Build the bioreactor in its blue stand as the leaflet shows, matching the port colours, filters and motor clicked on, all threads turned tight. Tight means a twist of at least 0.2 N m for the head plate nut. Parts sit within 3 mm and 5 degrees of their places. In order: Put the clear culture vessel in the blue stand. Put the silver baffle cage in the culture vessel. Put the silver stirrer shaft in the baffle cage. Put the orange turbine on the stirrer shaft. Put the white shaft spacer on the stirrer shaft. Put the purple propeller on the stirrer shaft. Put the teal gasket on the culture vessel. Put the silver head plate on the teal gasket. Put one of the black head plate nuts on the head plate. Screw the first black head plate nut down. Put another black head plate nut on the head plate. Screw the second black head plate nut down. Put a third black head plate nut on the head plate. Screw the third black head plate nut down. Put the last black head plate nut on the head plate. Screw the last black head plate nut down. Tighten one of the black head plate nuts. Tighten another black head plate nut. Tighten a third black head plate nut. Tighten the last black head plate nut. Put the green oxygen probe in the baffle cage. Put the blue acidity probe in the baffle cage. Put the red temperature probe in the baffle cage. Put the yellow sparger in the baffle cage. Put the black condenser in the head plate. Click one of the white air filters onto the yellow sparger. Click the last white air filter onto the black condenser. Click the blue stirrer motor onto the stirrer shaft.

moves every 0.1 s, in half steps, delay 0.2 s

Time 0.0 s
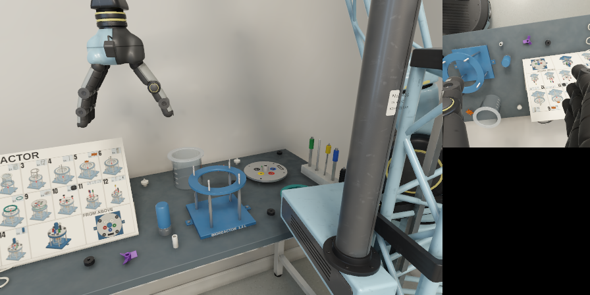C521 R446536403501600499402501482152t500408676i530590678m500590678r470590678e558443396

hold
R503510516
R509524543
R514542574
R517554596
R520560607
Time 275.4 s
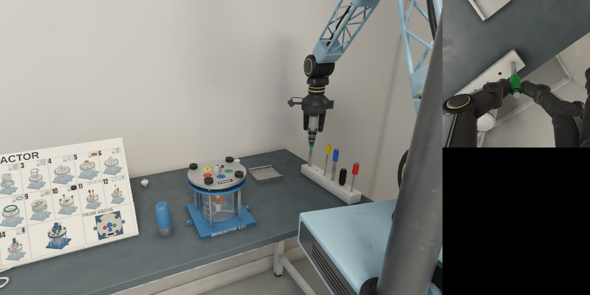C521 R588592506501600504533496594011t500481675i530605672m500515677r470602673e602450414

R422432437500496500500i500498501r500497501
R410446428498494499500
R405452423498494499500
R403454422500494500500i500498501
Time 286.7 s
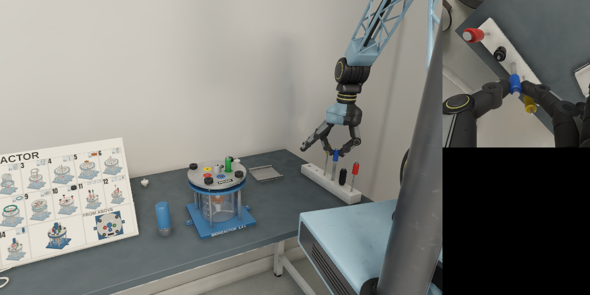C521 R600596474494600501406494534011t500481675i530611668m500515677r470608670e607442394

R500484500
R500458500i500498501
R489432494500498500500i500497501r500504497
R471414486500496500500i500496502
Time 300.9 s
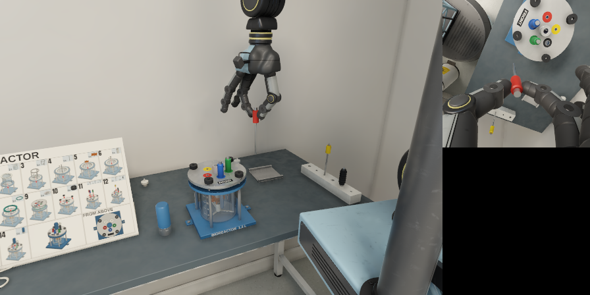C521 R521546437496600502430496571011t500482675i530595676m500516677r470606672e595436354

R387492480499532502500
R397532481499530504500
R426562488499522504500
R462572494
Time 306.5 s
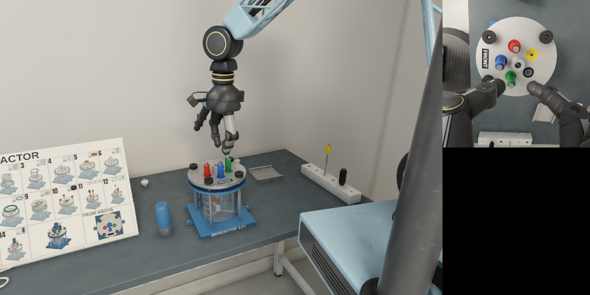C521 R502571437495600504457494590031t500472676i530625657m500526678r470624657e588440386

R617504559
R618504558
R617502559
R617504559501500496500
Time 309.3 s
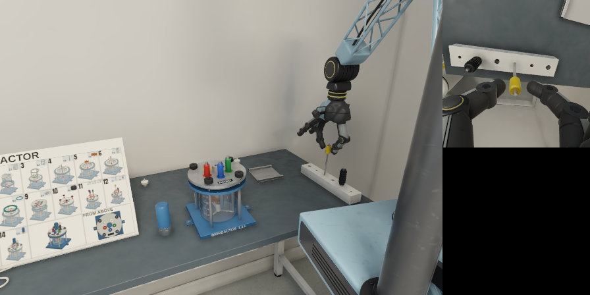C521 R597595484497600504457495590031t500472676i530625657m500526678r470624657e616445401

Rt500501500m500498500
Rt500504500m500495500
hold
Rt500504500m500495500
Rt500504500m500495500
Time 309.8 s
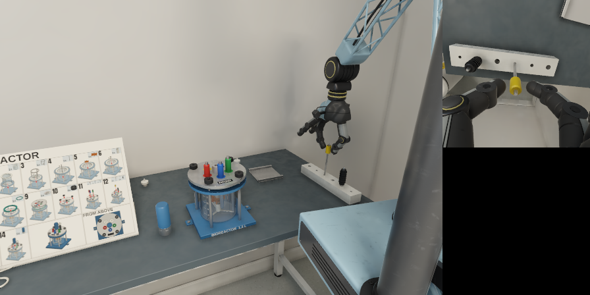C521 R597595484497600504457495590029t500472676i530625657m500525678r470624657e616445400

Rt500504500m500495500
Rt500504500m500495500
Rt500504500m500495500
Rt500499500m500499500
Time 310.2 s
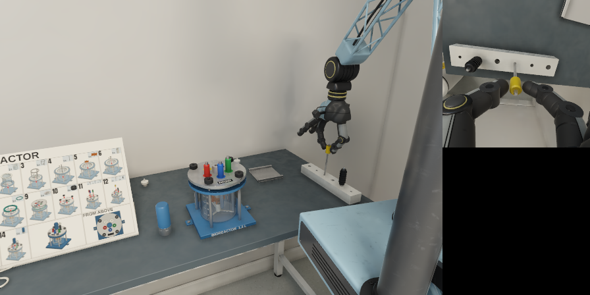C521 R597595484497600504457495590018t500477676i530625657m500519678r470624657e616445400

Rt500507497i500497503m500487494r500497502
Rt500516493i500493506m500474487r500493506
Rt500523490m500466482r500493506
Ri500492506m500468483r500492506
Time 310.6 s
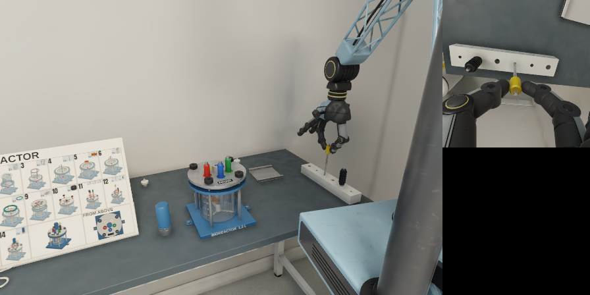C521 R597595484497600504457495590015t500478676i530624657m500516678r470624658e616445400

Ri500492506r500492506
Ri500492506r500492506
Ri500492505r500492505
Ri500492505r500492505
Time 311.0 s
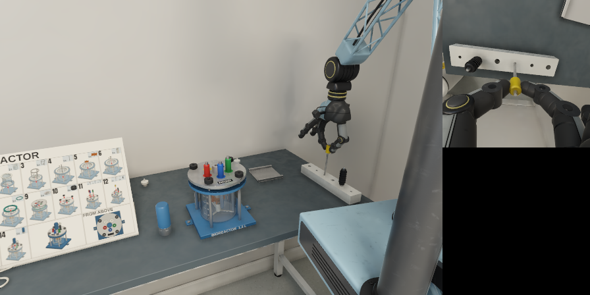C521 R597595484497600504457495590011t500480675i530615664m500515677r470614665e616445400

R500494500i500492505r500492505
R500472500i500492505r500492505
R496444499i500492504r500493504
R478422491500490500500
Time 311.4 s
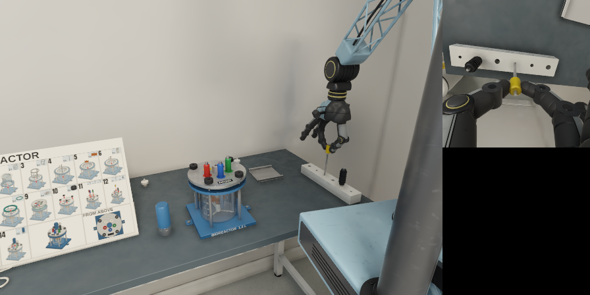C521 R597594484497600504457495590011t500480675i530606671m500515677r470605671e616444400

R455416483500478500500
R425426471498464499500i500496502r500498500
R405442463498452499500
R392454458498446499500i500497501r500498501
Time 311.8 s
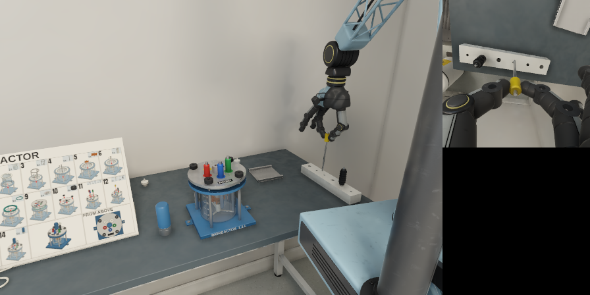C521 R593581483497600504451495587011t500480675i530598675m500515677r470599675e612441390

R388458457500444500500r500497501
R388460457500444500500
R388462457498444499500
R388462457498446499500
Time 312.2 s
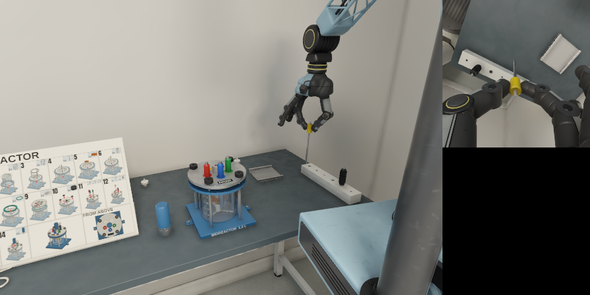C521 R572570474497600503423496564011t500480675i530594676m500515677r470596676e605438380

R387460459500446500500
R386460456500444500500
R388462455500444500500
R388462457500444500500
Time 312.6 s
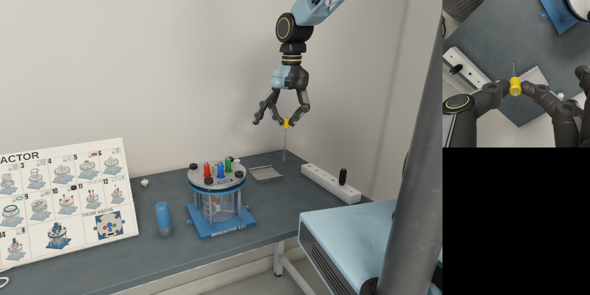C521 R549562466497600502404497529011t500480675i530594676m500515677r470594676e600437375

R388460457499446502500e497504522
R388460457497446501500e498506533
R391462460500446500500e495508541
R388462457500444500500e488512549
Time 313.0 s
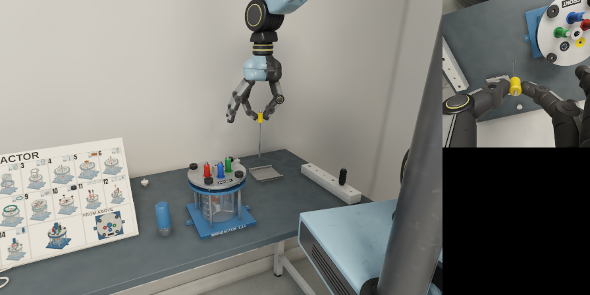C521 R526554456497600501401497490011t500480675i530594676m500515677r470594676e598437376

R386464456500444500500
R388470457499444502500
R392480458499448502500
R421508470499462502500
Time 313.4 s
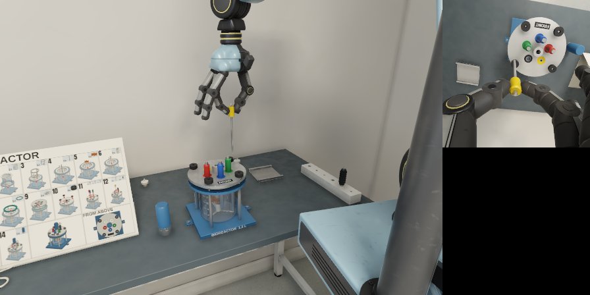C521 R504546447498600500412498452011t500480675i530594676m500515677r470594676e596439386

R455532483500478500500
R485530495
hold
hold
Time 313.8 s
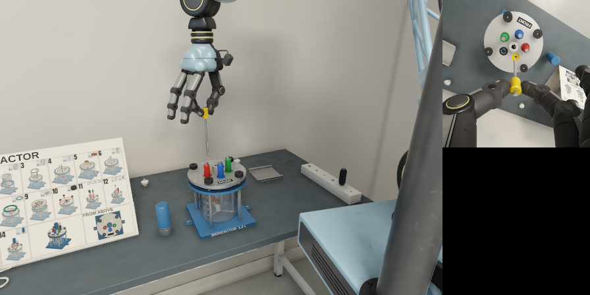C521 R487547441498600499429498429011t500480675i530594676m500515677r470594676e590444398

R502498501499500502500
R502500501
hold
hold
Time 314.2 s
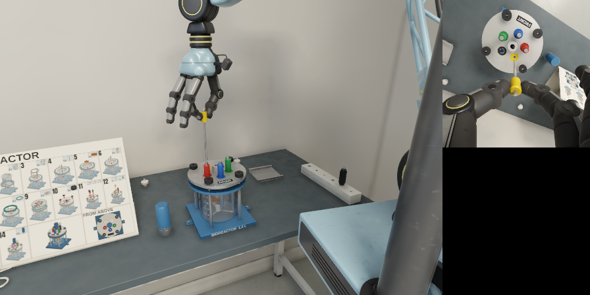C521 R486548441498600499430497429011t500480675i530594676m500515677r470594676e590444399

hold
R500518500
R500534500
R500538500
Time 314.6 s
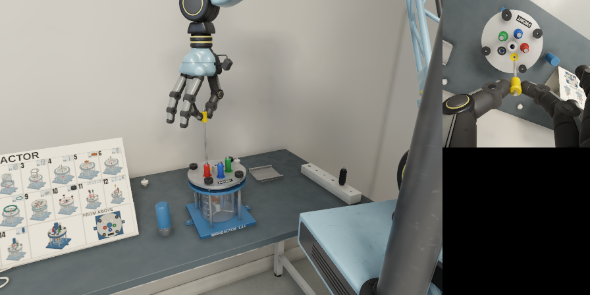C521 R487548441497600499430497429011t500480675i530594676m500515677r470594676e590444399

R502528501
R503520499500500500500
R500516500
R500510500
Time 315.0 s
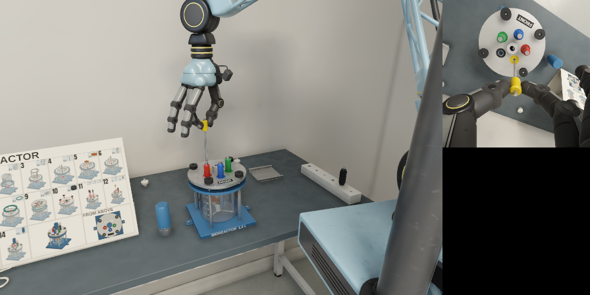C521 R487555441497600499430497429011t500480675i530594676m500515677r470594676e589445402

hold
hold
hold
R500522500
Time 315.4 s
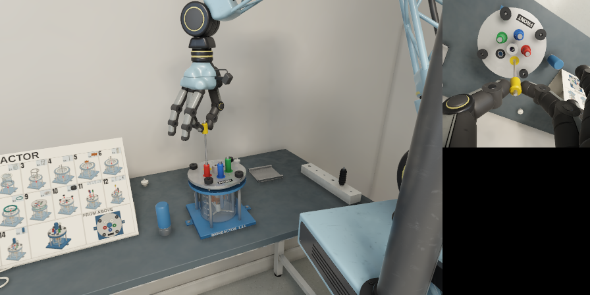C521 R487557441497600498430497429011t500480675i530594676m500515677r470594676e589446403

R500546500
R499564502
R500566500
R503568499500500500500
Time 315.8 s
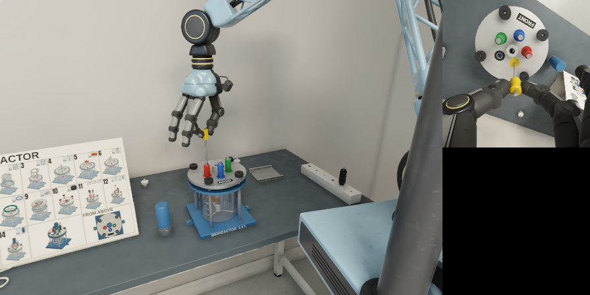C521 R487563441498600498430497429011t500480675i530594676m500515677r470594676e588447405

R500568500
R500564500
R500558500
R502546501t500522490m500469484
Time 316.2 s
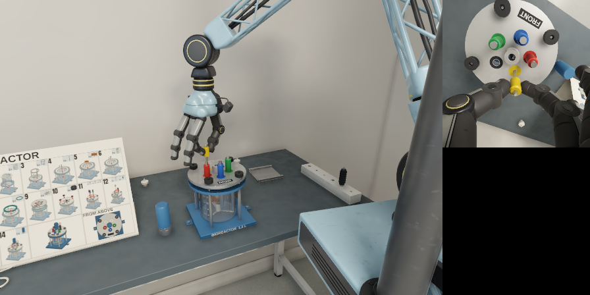C521 R487577441498600498430497429011t500480675i530594676m500515677r470594676e585450412

R502534501
R500516500
hold
hold
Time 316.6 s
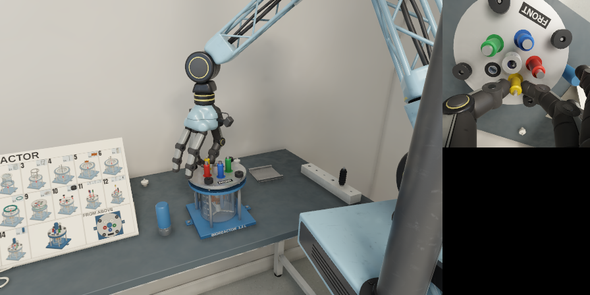C521 R487586441498600498430497429011t500480675i530594676m500515677r470594676e582453416

hold
Rt500511496m500483494
Rt500500501m500499500
Rt500499500m500501500
hold
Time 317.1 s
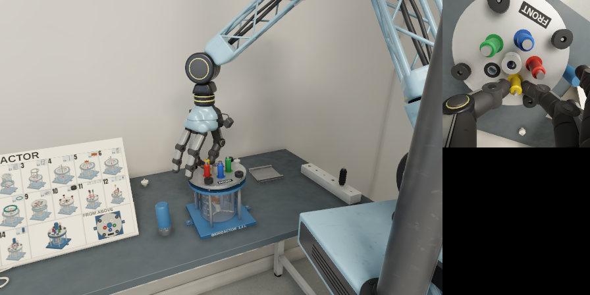C521 R487586441498600498430497429012t500480675i530594676m500515678r470594676e582453416

Rt500499499m500500499
Rm500500499
Rt500496499m500503499
hold
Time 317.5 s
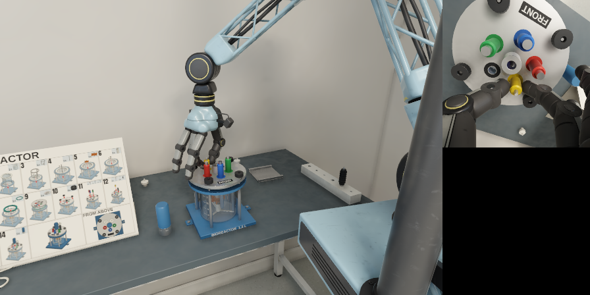C521 R487586441498600498430497429016t500478675i530594676m500518678r470594676e582453416

Rt500497500
Ri500514493m500503501r500514493
Rt500500501i500517491m500503501r500520489
Rt500500501i500521488
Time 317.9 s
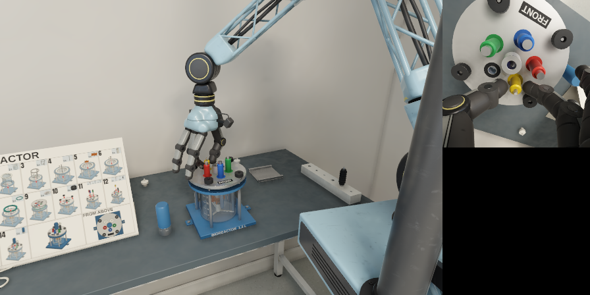C521 R487586441498600498430497429022t500475674i530595676m500520677r470594676e582453416

Rt500500501i500517488r500516489
Ri500513490r500512491
Ri500508493m500501500r500510492
R500484500t500496500i500505496m500505500r500506495
